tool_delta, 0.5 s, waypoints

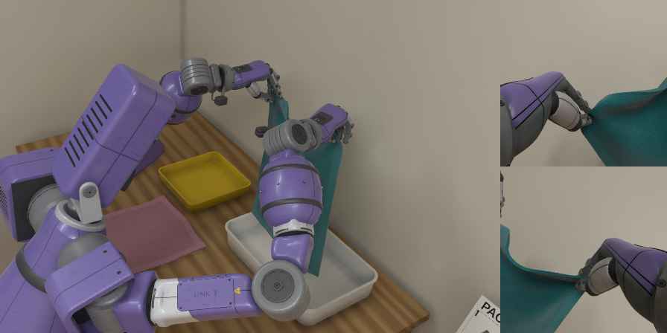R 225 704 1162, 42 77 48, 51 -64 58, 0, tips 17 40 125, 22 52 126, 8 50 125, -12 47 122. L 97 714 1357, 57 77 30, -68 64 -35, 1, tips 15 -38 124, 22 -54 126, 1 -53 127, -12 -48 122. Base. Camera 2022, 3 57 82, 100 -5 0

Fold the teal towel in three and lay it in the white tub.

R477534541499500500500t504539478i497474487m497489494 L491466547501499498499t505461479i497524487m505515492r500500500 B499500500
